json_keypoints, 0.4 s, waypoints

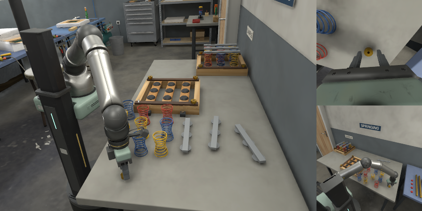R -348 -514 34, 0 0 -100, -71 -71 0, 46. Base. Camera -841 -911 628, 79 39 -48, 41 -91 -6
{"arm": {"points": [-347.2, -514.4, 154.3, -324.3, -491.2, 34.2, -370.8, -537.7, 34.4]}, "base": [0.0, 0.0, 0.000]}

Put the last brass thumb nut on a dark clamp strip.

{"arm": {"points": [-347.1, -512.8, 136.6, -323.2, -489.0, 16.8, -369.8, -535.5, 16.4]}, "base": [0.2, 0.0, 0.000]}
